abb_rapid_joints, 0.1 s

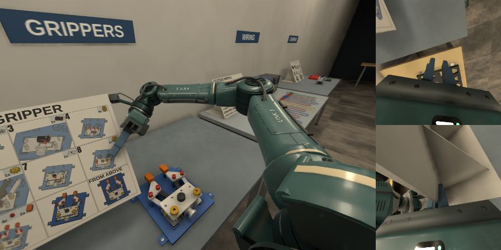R joints 107 49 -109 83 -24 73 -46, 482 -147 237, -21 79 -57, 86 -14 -50, 3. L joints 112 77 -97 117 -79 100 -80, 370 349 201, 0 0 -100, -86 51 0, 19. Torso joints 346. Base. Head -44 28. Camera 96 -63 502, 64 -61 -47, -69 -72 0
T_ROB_R: MoveAbsJ [106.9,49.4,-109.2,83.3,-23.6,73.2,-46.5], vmax, fine, tool0;
T_ROB_R: g_MoveTo 2.8;
T_ROB_L: MoveAbsJ [111.6,76.9,-97.1,116.9,-79.1,100.3,-80.2], vmax, fine, tool0;
T_ROB_L: g_MoveTo 18.8;
Set_torso [346.0];
Set_base [0.0,0.0,0.0];
Set_head [-43.5,28.2];

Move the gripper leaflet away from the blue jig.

T_ROB_R: MoveAbsJ [104.6,39.2,-107.7,75.9,-21.3,75.6,-50.1], vmax, fine, tool0;
T_ROB_R: g_MoveTo 0.2;
T_ROB_L: MoveAbsJ [111.7,76.9,-97.0,116.9,-79.0,100.4,-80.2], vmax, fine, tool0;
Set_torso [345.2];
Set_base [-0.1,0.0,0.0];
Set_head [-43.4,28.2];
